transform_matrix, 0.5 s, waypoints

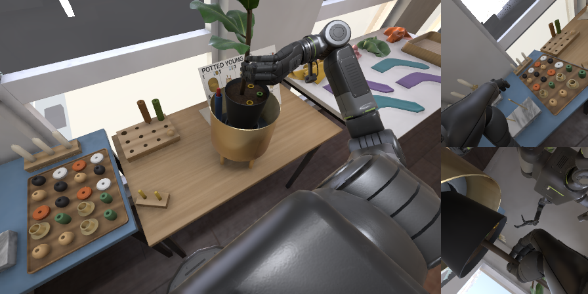R 400 -383 401, 81 55 -19, -58 80 -13, 7, tips 15 35 124, 19 59 125, 2 56 125, -12 57 122, -27 54 109. L 372 402 339, 0 0 -100, -97 26 0, 96, tips 14 31 112, 21 -124 112, 4 -125 113, -13 -125 110, -29 -121 89. Base. Head -36 52. Camera 63 -45 679, 48 -36 -80, -59 -81 1
right matrix: -0.082 -0.580 0.811 0.400 -0.217 0.804 0.553 -0.383 -0.973 -0.131 -0.192 0.401; gripper: 0.007; thumb: 0.015 0.035 0.124; index: 0.019 0.059 0.125; middle: 0.002 0.056 0.125; ring: -0.012 0.057 0.122; little: -0.027 0.054 0.109
left matrix: -0.256 -0.967 -0.004 0.372 -0.967 0.256 -0.002 0.402 0.003 0.003 -1.000 0.339; gripper: 0.096; thumb: 0.014 0.031 0.112; index: 0.021 -0.124 0.112; middle: 0.004 -0.125 0.113; ring: -0.013 -0.125 0.110; little: -0.029 -0.121 0.089
base: 0.000 0.000 0.000
head: -0.629 0.904

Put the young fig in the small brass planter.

right matrix: -0.083 -0.581 0.810 0.399 -0.218 0.803 0.554 -0.383 -0.972 -0.131 -0.194 0.372; gripper: 0.000; thumb: 0.010 0.066 0.110; index: 0.020 0.039 0.117; middle: 0.005 0.044 0.119; ring: -0.012 0.055 0.120
left matrix: -0.256 -0.967 -0.003 0.372 -0.967 0.256 -0.002 0.402 0.003 0.002 -1.000 0.339; thumb: 0.015 0.031 0.112; index: 0.021 -0.124 0.111; little: -0.029 -0.121 0.088
head: -0.627 0.903
